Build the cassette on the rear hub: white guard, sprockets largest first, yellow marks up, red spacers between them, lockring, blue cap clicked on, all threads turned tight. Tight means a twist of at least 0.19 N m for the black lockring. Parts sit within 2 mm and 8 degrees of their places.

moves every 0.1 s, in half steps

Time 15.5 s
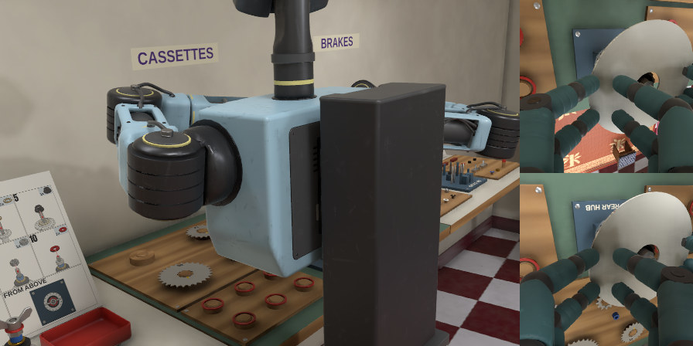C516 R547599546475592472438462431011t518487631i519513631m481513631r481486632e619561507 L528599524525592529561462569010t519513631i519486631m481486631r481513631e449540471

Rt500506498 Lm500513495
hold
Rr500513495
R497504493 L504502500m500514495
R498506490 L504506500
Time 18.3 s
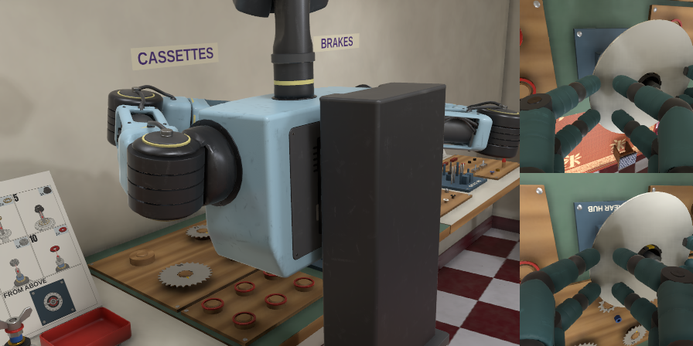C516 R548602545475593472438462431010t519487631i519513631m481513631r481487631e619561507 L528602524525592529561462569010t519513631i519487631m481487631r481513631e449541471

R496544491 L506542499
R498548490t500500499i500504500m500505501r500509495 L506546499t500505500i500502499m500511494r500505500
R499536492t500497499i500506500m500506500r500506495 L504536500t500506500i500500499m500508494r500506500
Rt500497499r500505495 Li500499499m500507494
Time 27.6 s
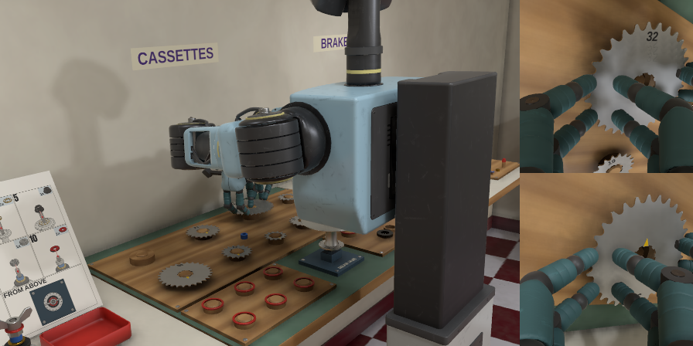C516 R494624622485592465466462414011t519485632i519513631m481512631r481485632e567557597 L484624597514593535534462586013t519513631i519484632m481484632r481513631e470560500

R503474488t500506498 L505474496i500508498m500509497
L505482496i500509497
Rr500507498 Lm500510497
Li500510497
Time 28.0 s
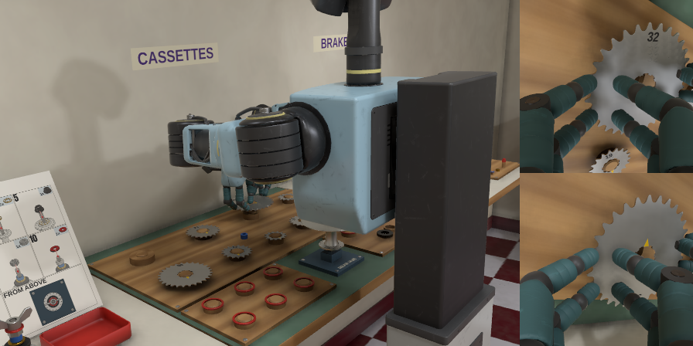C516 R494622622485592465466462414011t519486631i519513631m481512631r481486631e568556598 L484622597514593535534462586013t519513631i519484632m481484632r481513631e469558500

Rr500508498 Lm500511496
Rt500506498 Li500510496m500511496
Rr500508497 Li500510496m500511496 B499500500
Rt500507498 Li500511496m500512496 B491499500
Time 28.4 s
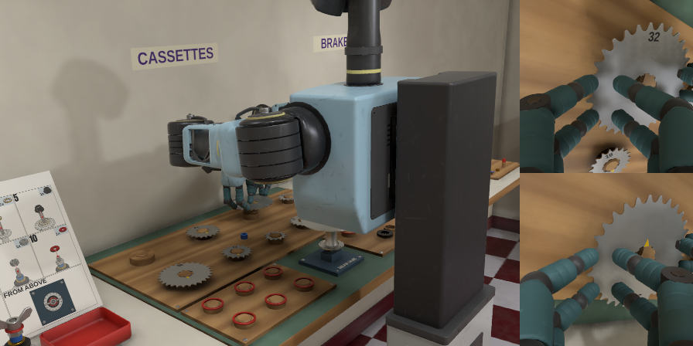C516 R494622622486592465466462414011t519486631i519513631m481512631r481486631e568556597 L484622597514593535534462586012t519513631i519485632m481485631r481513631e469558500

R503498486r500509497 B476496501
L509494492 B461493501
Rt499507497 Li500511496m500512496 B451492501
Rr500509497 B449492501
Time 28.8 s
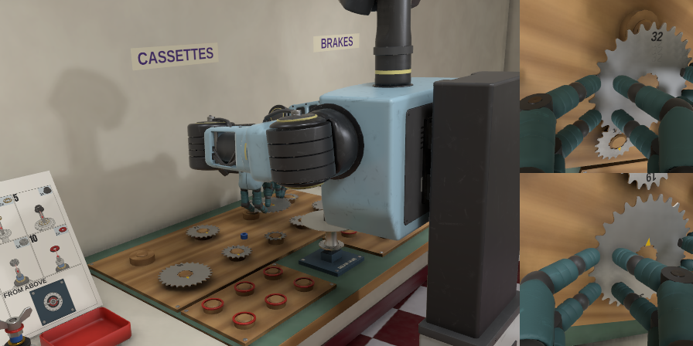C516 R509621613485592465465462414009t519487631i519513631m481512631r481487631e581555590 L499622587514593535534462586010t519513631i519488631m481488631r481513631e481558492

R501498478 Lm500510496 B454492501
R493504483 B465494501
B481497501
hold
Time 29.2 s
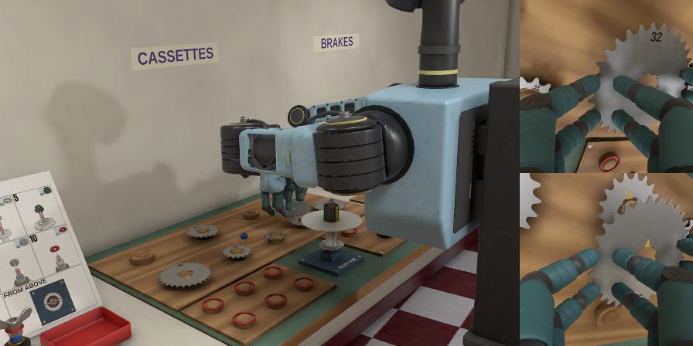C516 R520621605485593465466462414010t518486631i519513631m481512631r481486631e592556581 L509621580513593535534462586010t519513631i519487631m481487631r481513631e494559483

R493504490t500507498 L499502503504500498500
hold
hold
Rt500508497r500510496
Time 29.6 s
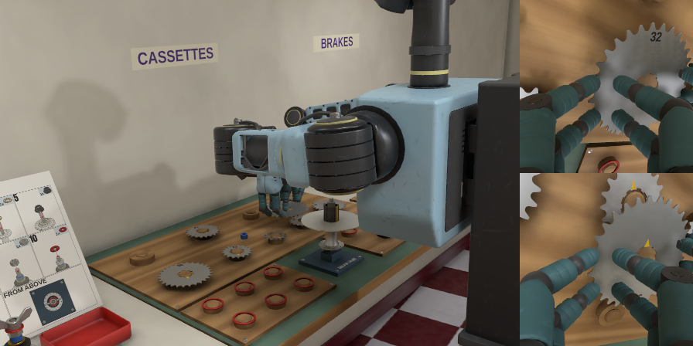C516 R518622606486593465466462414010t519486631i519513631m481512631r481486631e592556582 L508622581514593535534462586010t519513631i519487631m481487631r481513631e494558483

hold
hold
Rr500510496
hold
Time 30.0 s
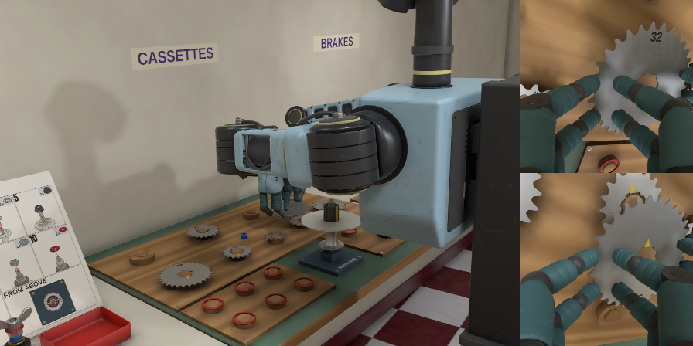C516 R519622606486593465466462414010t519487631i519513631m481512631r481486631e593556582 L508622581514593535534462586010t519513631i519487631m481487631r481513631e494558483

hold
hold
Rr500511496 Li500509496 B499499498
B494494488
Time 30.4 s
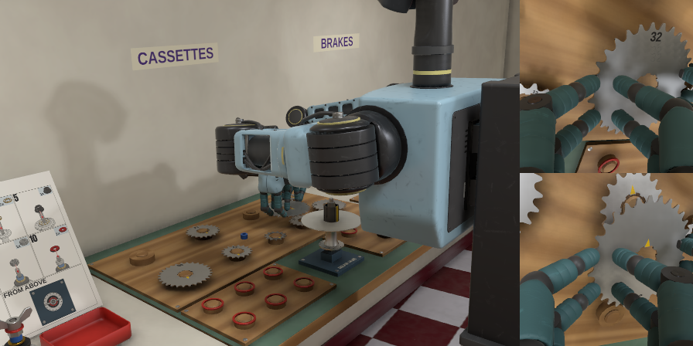C516 R519622606486593465466462414010t519487631i519513631m481512631r481486631e593556582 L509622581514592535534462586010t519513631i519487631m481487631r481513631e494558483

B486487470
Rt500508497 Lm500510495 B478480454
B475477448
Lm500511495 B477478453
